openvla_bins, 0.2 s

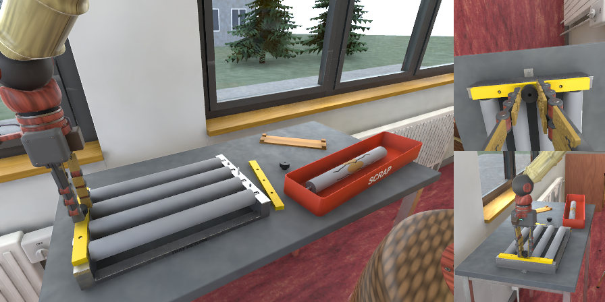R -303 114 491, 3 89 46, -40 -41 82, 27. Camera 1254, -3 -89 -46

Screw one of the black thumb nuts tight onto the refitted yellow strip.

128 128 128 128 202 166 72
